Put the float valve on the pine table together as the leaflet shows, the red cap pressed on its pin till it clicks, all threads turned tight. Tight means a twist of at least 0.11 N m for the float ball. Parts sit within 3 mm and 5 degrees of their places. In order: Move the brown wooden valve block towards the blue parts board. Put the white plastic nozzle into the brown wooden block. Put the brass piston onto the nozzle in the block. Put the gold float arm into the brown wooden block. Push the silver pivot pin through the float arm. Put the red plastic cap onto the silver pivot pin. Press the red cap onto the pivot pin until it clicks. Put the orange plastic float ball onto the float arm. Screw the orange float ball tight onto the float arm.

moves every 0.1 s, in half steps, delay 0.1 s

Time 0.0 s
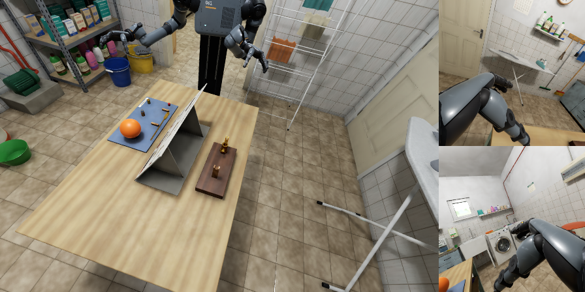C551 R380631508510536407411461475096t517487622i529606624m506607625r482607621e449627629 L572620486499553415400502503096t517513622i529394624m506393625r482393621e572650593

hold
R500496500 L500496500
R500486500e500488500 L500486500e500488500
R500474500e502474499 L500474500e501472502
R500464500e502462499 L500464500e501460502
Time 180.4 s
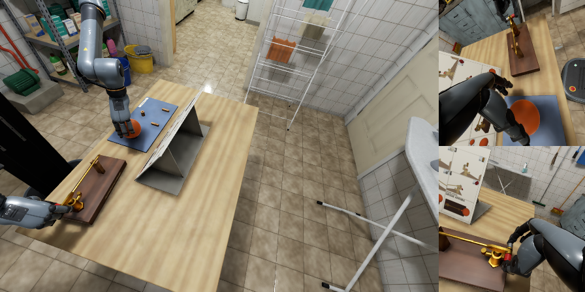C551 R404654297508594534595503468021t516518624i525567624m506545563r486543557e287603285 L423647386490593536475463590096t517513622i529394623m506398625r483400622e391554465

Lm500497500
hold
Lr500499500
hold
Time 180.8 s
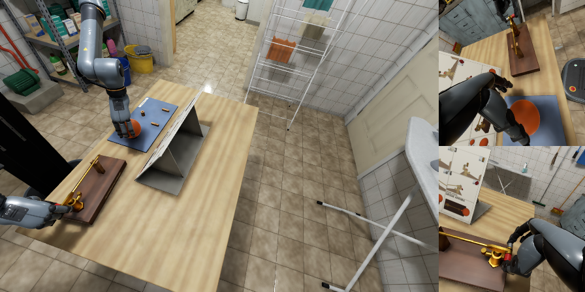C551 R404654297508594534595503468021t516518624i525567624m506545563r486543557e287603285 L423647386490593536475463590096t517513622i529394623m506393625r482393621e391554465

hold
L500506503
L499516506
L500528510
L500534513501500502500
L499540514
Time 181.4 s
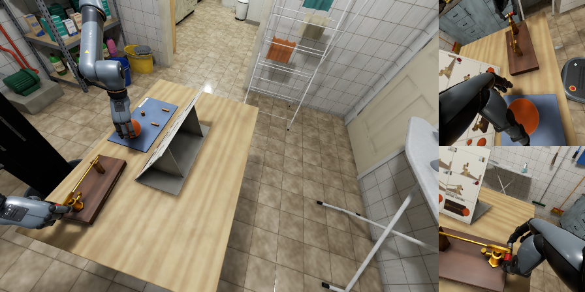C551 R404654297508594534595503468021t516518624i525567624m506545563r486543557e287603285 L423651388490593536475463589096t517513622i529394623m506393625r482393621e390556465

Ri498483495 L499542514
L499538514
L497532513
L496526511
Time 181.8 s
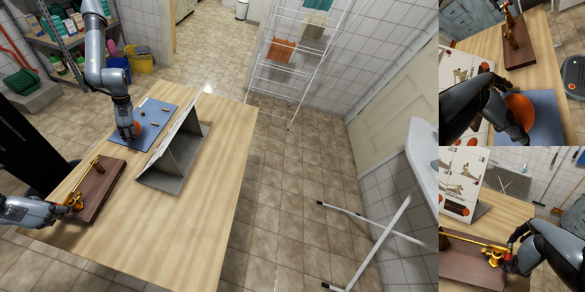C551 R404654297508594534595503468021t516519624i525568624m506545563r486543557e287603285 L422659391490593536476462589096t517513622i529394623m506393625r482393621e389560464

Rt505525494 L498520507
Rt505524494i499484495 L502514506
L501508504
hold
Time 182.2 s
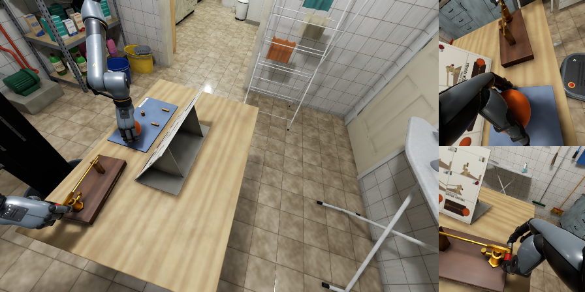C551 R404654296508594534595503468021t516519624i525568624m506545563r486543557e287603285 L422663392490593536476462589096t517513622i529394623m506393625r482393621e388562464

L500502500
Lt500499501i500502501m500502500r500502500
Lt500493502i499507502m500507500r501507500
Lm500501500r501506500
Lt500493502i500503501m500503500r501507500
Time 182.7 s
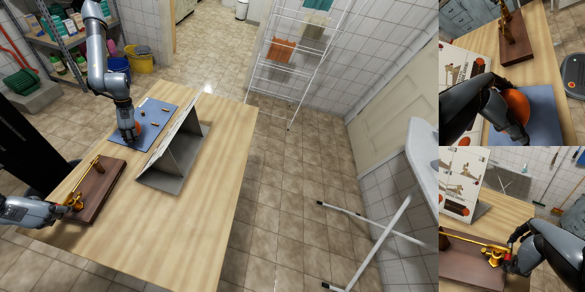C551 R404654296508594534595503468021t516519624i525568624m506545563r486543557e287603285 L422664392490593536476462589096t517510623i529398625m506397625r482398621e388562464

Lt500491502i500503501m500502500
Lt500490502i500504501m500504500
hold
Lt500493501i500505500m500504500r500502500
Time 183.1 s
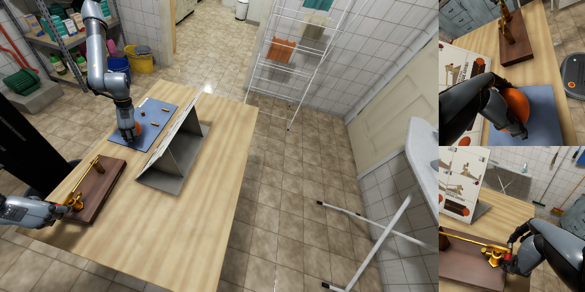C551 R404654297508594534595503468021t516519624i525568624m506545563r486543557e287603285 L421664393490593536476462589086t517503625i528402626m506399625r483403621e388562464

Lt500493501
Lt500493501m500504500r500502500
Lt500492501m500505500r500502500
hold
Lr500502500
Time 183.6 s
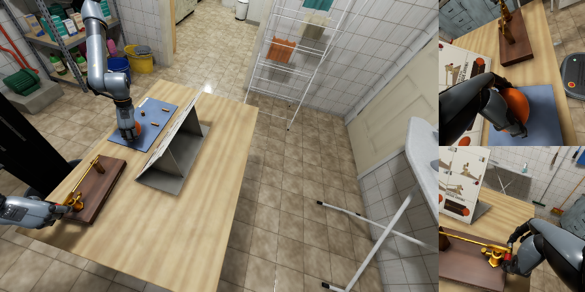C551 R404654297508594534595503468021t516519624i525568624m506545563r486543557e287603285 L422664393490593536476462589083t517502625i528404625m506400624r483405621e388562464

Lr500501500
hold
L502500499
hold
L503500497
hold
hold
R500500500500500500500
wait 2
Rt504523495
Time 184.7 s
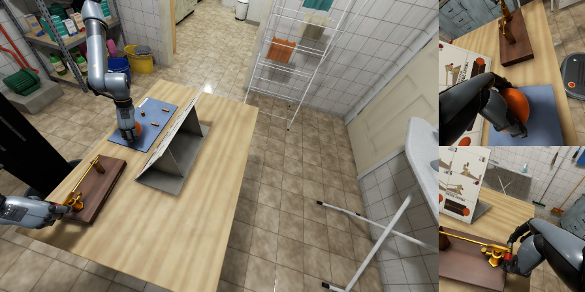C551 R403654297508594534595503469021t516519623i525568625m506545563r486543557e286603285 L422664392490593536476462589083t517502625i528404625m506400624r483405621e388562464

R500500500
hold
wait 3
Rt502513498i499490498 L500496500
Rt500501500i500499500 L500488500
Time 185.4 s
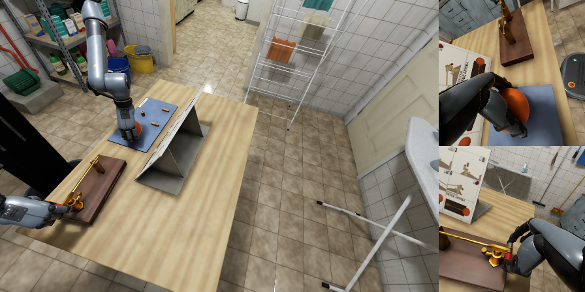C551 R403654297508594534595503468021t516520624i525569625m506545563r486543557e286603285 L422664392490593536476462589083t517502625i528404625m506400624r483405621e388562464

Rt500499500i500501500 L500480500
Rt500499500i500501500 L500474500500498500500
Rt500499500i500502500 L500468497495490504500
Rt500498500i500502500 L500464497492480509500
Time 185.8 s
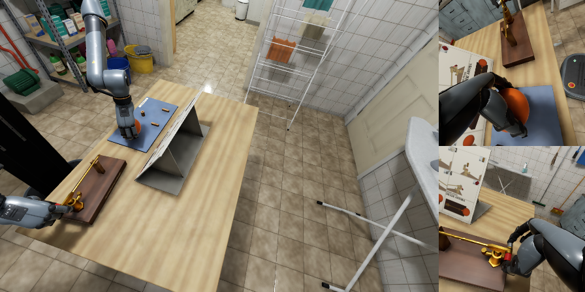C551 R403654297508594534595503468024t516517624i526571625m506545563r486543557e286603285 L422659392489593536474463589083t517502625i528404625m506400624r483405621e388558466

Rt501494500i501508500m500499504r500499503 L502470496487468516500
Rm500500506r500499505 L503482495482460520500
R504500502t501497500m500500506r500499505 L505490496482454522500
R505498503497500500500t501500500m500500506r500499505 L505492496485454525500
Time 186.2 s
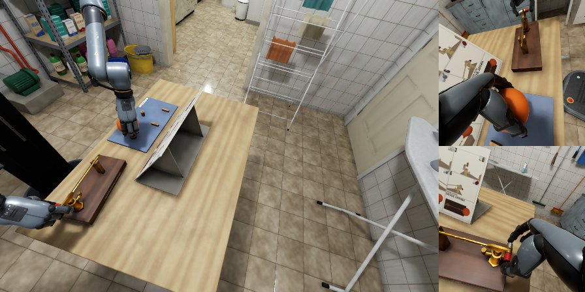C551 R404654297508594534595503468033t516512624i526578625m506544568r487542560e287603285 L422653391470593520456468584083t517502625i528404625m506400624r483405621e387553468

R504498507494500499500m500500505r500499505 L503496495483456527500
R502498512494500499500t500501500m500499505r500499504 L505498493483456527500
R503500516494500502500r500499503 L502500496486456530500
R501500517494498502500 L501500494484458531500
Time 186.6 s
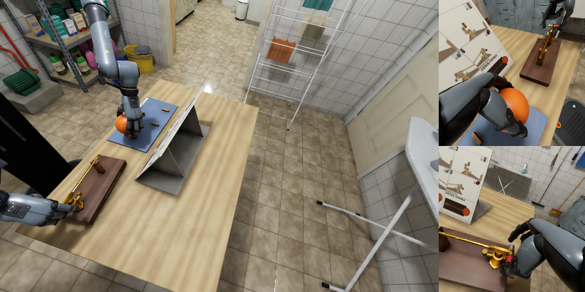C551 R404654298508595531595502468032t517513624i526579625m506544574r487541566e288604287 L422652389449586495437466569083t517502625i528404625m506400624r483405621e386554468

R503500516494498499500 L502500493485458533500t499492501i501503501m500505501
R502500512494500499500 L501502494488460533500
R500500510496500501500 L501502494488460533500
R501500507 L501504494488460536500
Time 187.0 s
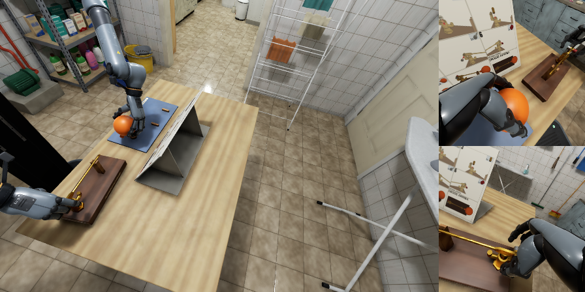C551 R405654301507596526595502469032t517513624i526579625m506544575r487540567e288605289 L421652387435569469427455552083t516501625i528404626m506400625r483405621e384558469

R501498504497498500500 L501504494489462537500
R500500503 L499504493489464537500
R497500503500500500500 L499506493490466539500
R494500502 L498508494490466542500t501493501i501503500
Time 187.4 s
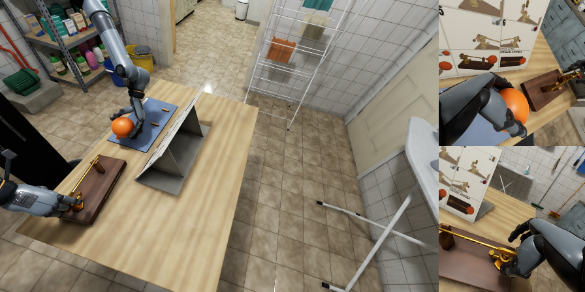C551 R405654302507597525595501470032t517513624i526579625m506544575r487540567e288605289 L421653384431546444430438535083t516501625i528404626m506400625r483405621e382564468

R492498499 L498506491490466542500
R489500499 L496506493493468542500
R487500500 L496506493494470543500
R488500502 L495506491493470545500
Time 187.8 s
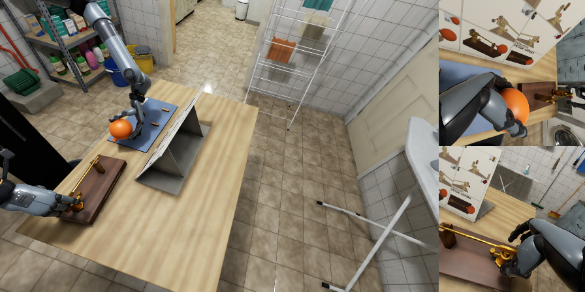C551 R403654302507596525595501469032t517513624i526579625m506544575r487540567e286605289 L421653382437520425446419523083t517502625i528404625m506400625r483405621e380569467

R490500500 L495506488493472545500
R493500501 L494508489494474546500e504514489
R496500501 L494508489495476548500i501502500e504514489
R497500500 L495506488495476548500i501502500
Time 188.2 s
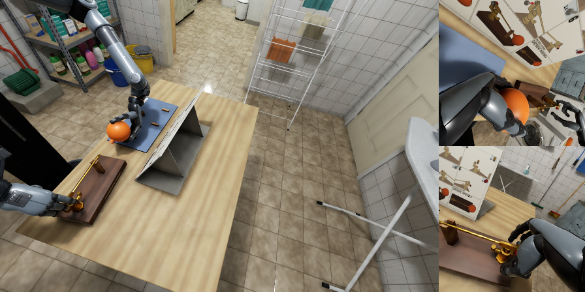C551 R401654303507596525595501469032t517513624i526579625m506544575r487540567e285605289 L420654379452496413473406519083t517502625i528404625m506400625r483405621e380573464

L494506487497478549500i501502501
R498498501 L494506487498480548500i501502501r499501500
L493506485498482548500i501503501
R500500500 L492504484497484549500i501503500r499501500
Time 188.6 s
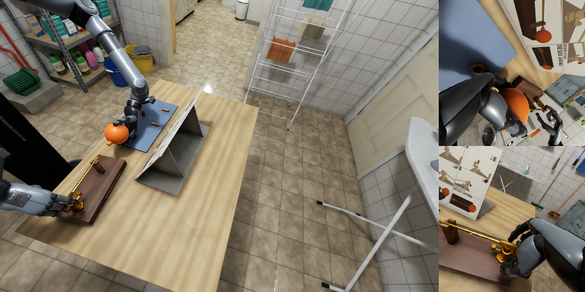C551 R401654303507596525595501469032t517513624i526579625m506544575r487540567e284605289 L420655376471480406506402519083t517501625i528404626m506400625r483405621e380577462

L494504484497486547500i501503500r499502500e489526486
L494504484499488542500i501503500r499502500e488524489
L494504487501490536500i501502501r499502500e490520490
L496502485500492528500i501502501r499502500e490518490
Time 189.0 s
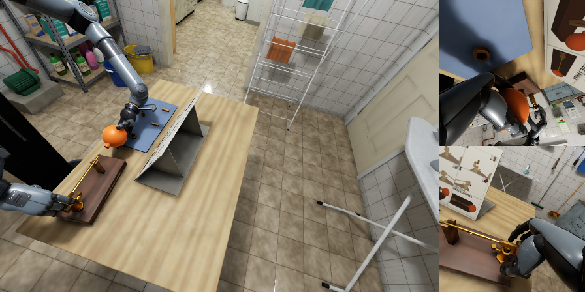C551 R401654303507596525595501470032t517513624i526579625m506544575r487540567e284605289 L419655372490472405537410523083t517502625i528404625m506400625r483405621e378582459

L494502487499494524500i501503501r499502500e492516491
L496502485500496518500i501503500r499502500
L497500487499498511500i501503500r499502500
L498500491499500506500t500492501i501502500m499505500r499502500
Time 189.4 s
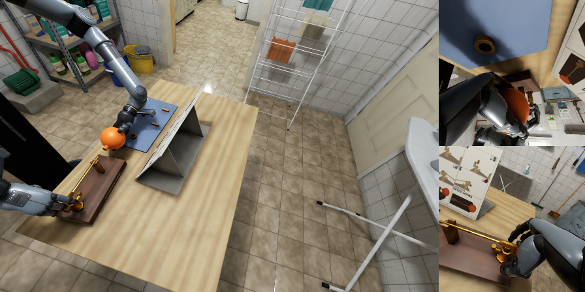C551 R401654303507596525595501470032t517513624i526579625m506544575r487540567e284605289 L418656369499471404550417525083t517502625i528405626m506400625r483405621e377585458

L499500496500500503500i501502500m499505500r499502500
Li501502501m499505500r499502500
Li501502501r499502501
Li501503501r499502501
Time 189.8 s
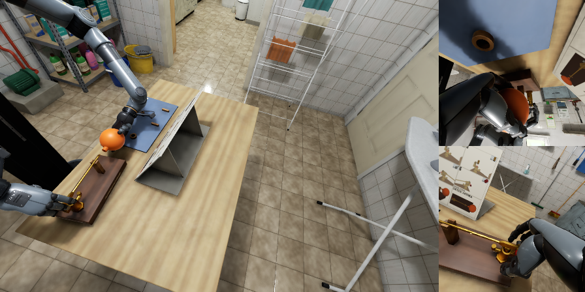C551 R401654303507596525595501470032t517513624i526579625m506544575r487540567e284605289 L418656368500470405552418525083t517501625i528404626m506400625r483405621e377585457

Li501503500m499505500r499502500
Li501503500m499505500r499501500
Li501502500m499505500r499501500
Li502502501r499502500
Li502502501r499501500
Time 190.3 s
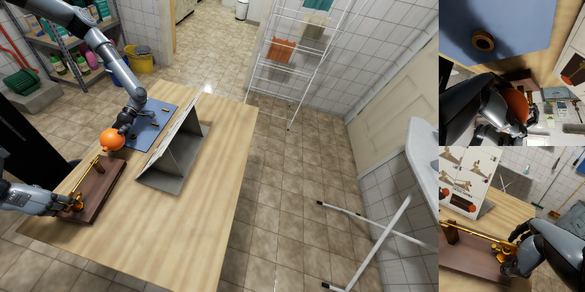C551 R401654303507596525595501470032t517513624i526579625m506544575r487540567e284605289 L418656368500470405552418525083t517502624i528404625m506400624r483405621e377585457

Li502503501r499501500
Li502503500r499502500
Li502503500r499502500
Li502502500r499502500
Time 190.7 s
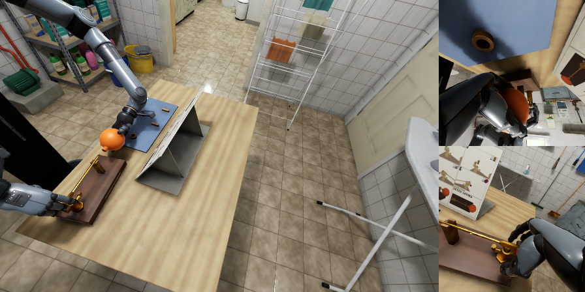C551 R401654303507596525595501470032t517513624i526579625m506544575r487540567e284605289 L418656368500470405552418525083t517502624i528404626m506400624r483405621e377585457

L497498500i502502501m499505501r499502500
Li502502501m499505501r499502501
Li502503501r499502501
Li502503500m499505500r499502500
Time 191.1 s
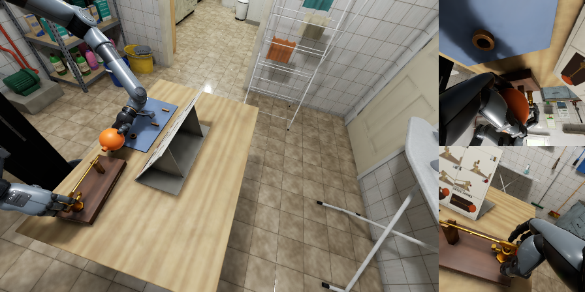C551 R401654303507596525595501470032t517513624i526579625m506544575r487540567e284605289 L418655368500470405552418525083t517501624i528404626m506400625r483405621e377585457

Li502503500m499505500r499501500
L497500500i502502500m499505500r499500500
L495502497500498500500i502502500m499505500r499501500
L492502494i502502500m499505500r499501500
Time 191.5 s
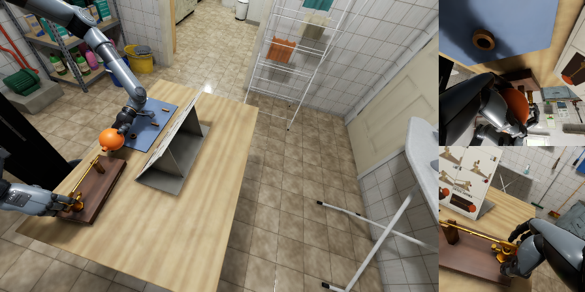C551 R401654303507596525595501470032t517513624i526579625m506544575r487540567e284605289 L417656368500470405552418526083t517501624i528404625m506400625r483405621e377585458

L491502492498498501500i502502501r499501500
L492502491i502502501r499502500
L495500491i502503501r499502500
L497500490i502503500m499505500r499502500
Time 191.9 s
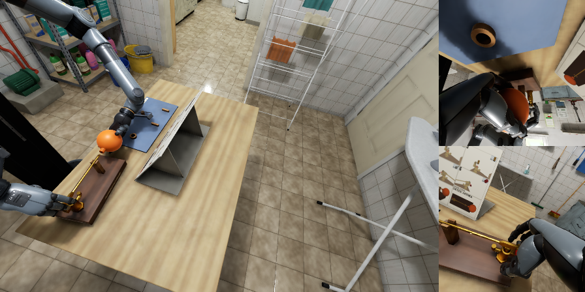C551 R401654303507596525595501470032t517513624i526579625m506544575r487540567e284605289 L416656366501470405552419527083t517501624i528404626m506400624r483405621e376585457

L498500491i502503500m499505500r499502500
L499498493i502502500m499505500r499502500
L498498494i502502501m499505501r499502500
L498500494i502502501m499505501r499502501
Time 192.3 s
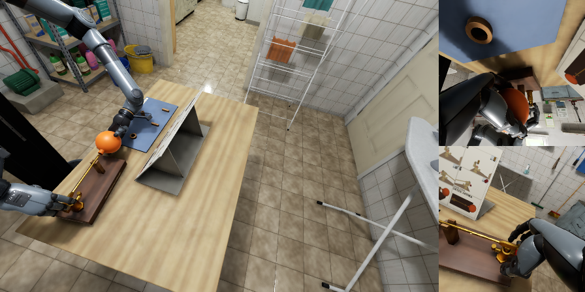C551 R401654303507596525595501470032t517513624i526579625m506544575r487540567e284605289 L415656364501470405552419527083t517501624i528404626m506400625r483405621e376586457

L498500494i502503501m499505501r499502501
L499500493i502503500m499505500r499502500
L499500493i502503500m499505500r499501500
L501500494i502503500m499505500r499501500
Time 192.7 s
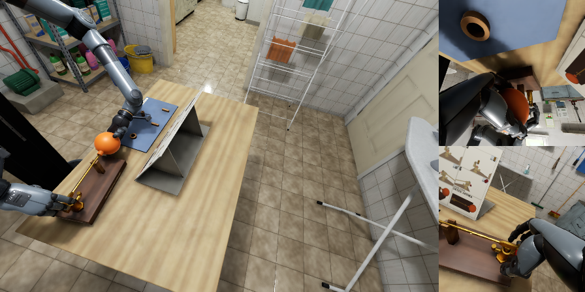C551 R401654303507596525595501470032t517513624i526579625m506544575r487540567e284605289 L415656363501469405552419527083t517502624i528405625m506400625r483405621e376586457

L498500494i502502500m499505500r499501500
L498500494i502502500m499505500r499501500
L500500500i502502500m499505500r499501500
Li502502501r499501500
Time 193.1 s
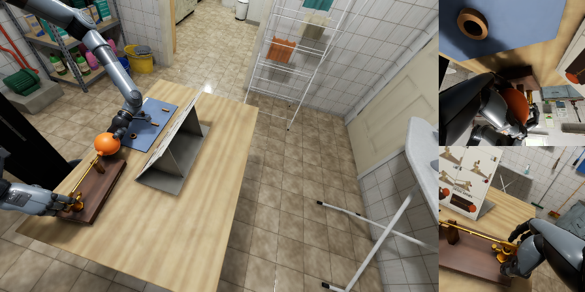C551 R401654303507596525595501470032t517513624i526579625m506544575r487540567e284605289 L415656363501469405552419527083t517502624i528405625m506400625r483405621e376586456

Li502502501m499504501r499501500
Li502502501m499504501r499501500
Li502502500m499505500r499501500
Li502502500m499505500r499502500
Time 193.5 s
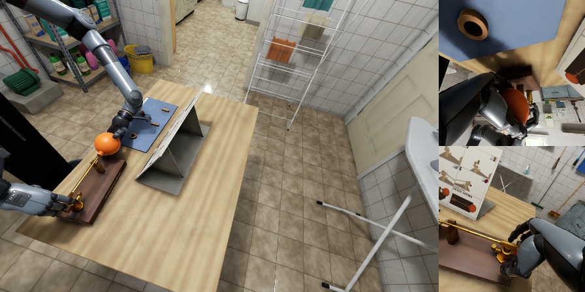C551 R401654303507596525595501470032t517513624i526579625m506544575r487540567e284605289 L415656363501469405552419527083t517502624i528405626m506400625r483405621e376586456

Li502502500m499505500r499502500
L500498500499500496500t500490501i502503500m499505500r499502500
L500496500496500473500t500489501i502503500m499505500r499502500
R497500500 L500494500490500444500i502504501m499506500r499502500
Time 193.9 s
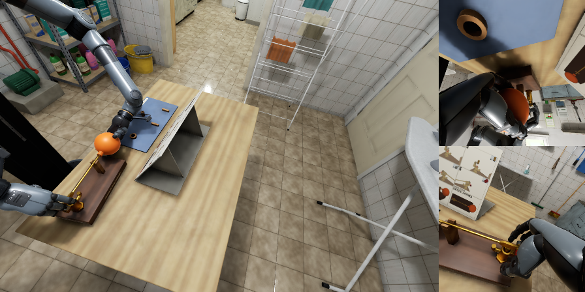C551 R401654303507596525595501469032t517513624i526579625m506544575r487540567e284605289 L415656363498468405545415528082t517501624i528405625m506400624r483405621e375587457

L502492499487502418500i502504501m499506500r499502501
R496500501 L502490499484500399500i502504501m499506500r499503501
R496500501 L500490500481500392500i502504501m499506501r499502501
R493500501 L497490500480500390500t499489501i502504501m499506501r499501500e440536487
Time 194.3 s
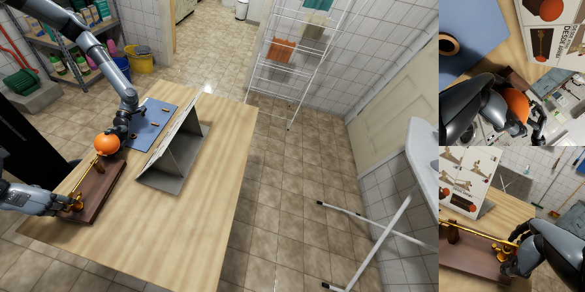C551 R400654303507596525595501470032t517513624i526579625m506544575r487540567e284605289 L415654363473467410480410539082t518501624i528404625m506400624r483405621e365592458

R493500501 L497490500481500389500i502504501m499506501r499501500
R493500501 L494490499481500392500t498490501i502505501m499507500r499501500
L491490502480500390500i502505500m499507500r499501500
R496500501 L490492500480500390500i502505500m499507500r499502500e459538451
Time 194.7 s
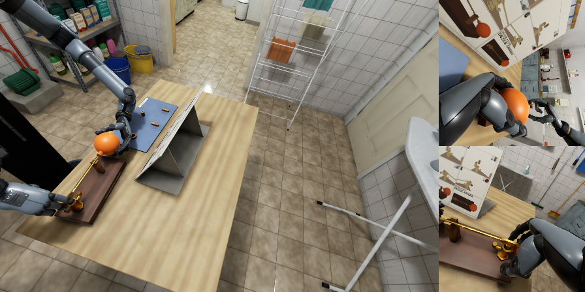C551 R399654303507596525595501469032t517513624i526579625m506544575r487540567e283605289 L414652363452487413422460549082t516501624i528404625m506400625r483404621e352600451

L488494502481500392500t500490501i502505501m499507501r499502500e477532449
L488496502481502392500i502504501m499507501r499502500e488528448
R497500500 L488498502481502392500i502504501m499507501r499502500e501524448
L488500502480502390500i502505501m499507500r499502500e510518453
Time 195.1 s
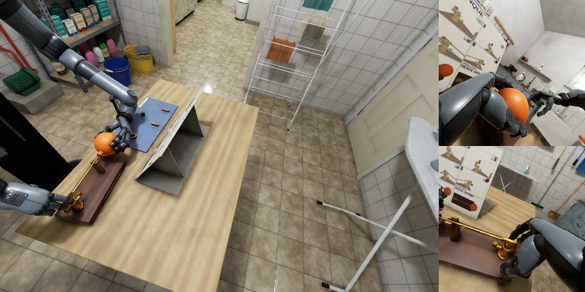C551 R399654303507596525595501469032t517513624i526579625m506544575r487540567e282605289 L412652363452516413421536550082t516501624i528404625m506400625r483405621e349606440

L490502500481502392500i502505501m499507500r499503500e520514461
L491504502481502389500i502504501m499507500r499503501e525510467
L493506501481500389500i503504500m499507500r499503501e527506470
L493508501482500390500i503504500m499506500r499502501
